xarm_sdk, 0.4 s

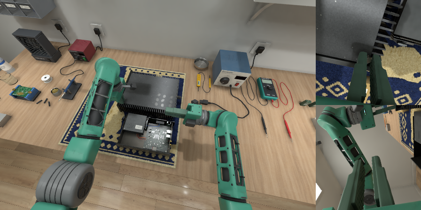R 513 28 216, 2 100 0, 0 0 -100, 14. L 588 265 96, -1 0 -100, -100 1 1, 8. Base. Head 10 60. Camera 266 12 692, 49 9 -87, 18 -98 0
right.set_servo_cartesian([513.1, 27.6, 215.6, -90.2, 0.0, -1.0])
right.set_gripper_position(114)
left.set_servo_cartesian([587.9, 264.8, 95.9, 179.6, -0.2, -90.5])
left.set_gripper_position(64)
base.move(0.0, 0.0, 0.0)
head.move(10.1, 60.1)

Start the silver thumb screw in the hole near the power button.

left.set_servo_cartesian([587.8, 264.9, 92.6, 179.7, -0.2, -90.5])
left.set_gripper_position(2)
